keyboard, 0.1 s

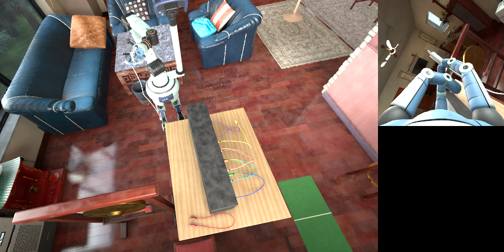R -403 619 821, -43 -1 -90, 0 100 -1, 13, tips 0 28 99, 7 5 146, -6 5 146. Base. Camera 1254, -8 86 51, 100 9 0

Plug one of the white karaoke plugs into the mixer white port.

B -2 11 -0.5
